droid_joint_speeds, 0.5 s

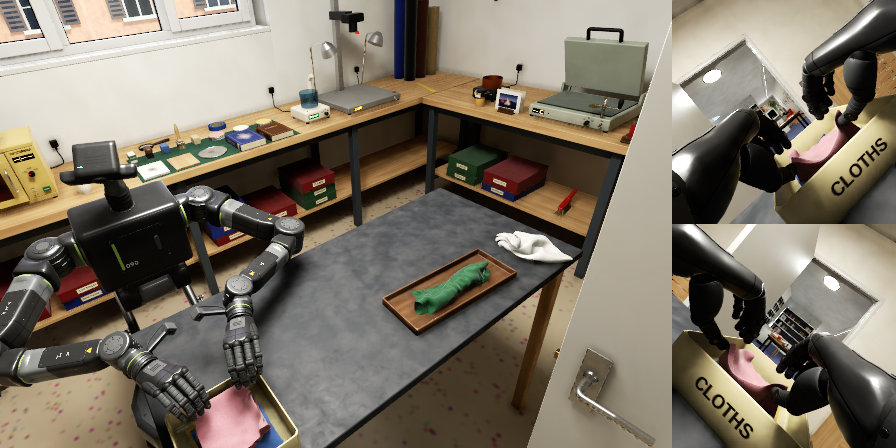R joints 88 33 -81 94 8 -39 71, 701 -44 85, 67 24 -71, 64 31 71, 20, tips 15 29 124, 21 64 125, 4 64 125, -13 65 122, -28 67 110. L joints 85 34 -77 95 8 -39 68, 700 51 85, 67 -24 -70, -64 30 -71, 21, tips 15 -29 124, 21 -65 125, 4 -65 125, -12 -65 122, -28 -67 109. Torso joints 179. Base. Camera 1294 -59 823, -70 46 -54, 59 80 -8

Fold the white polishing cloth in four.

[0.19, 0.07, -0.04, 0.13, 0.36, -0.12, -0.13, 0.80, 0.000, 0.000, 0.000, 0.000, 0.000, 0.000, 0.000, 0.000, 0.000, 0.000, 0.000, 0.000, 0.000, 0.000, 0.000, 0.21, 0.07, -0.08, 0.13, 0.33, -0.12, -0.08, 0.79, 0.000, 0.000, 0.000, 0.000, 0.000, 0.000, 0.000, 0.000, 0.000, 0.000, 0.000, 0.000, 0.000, 0.000, 0.000, 0.000, 0.000, 0.000, 0.000]
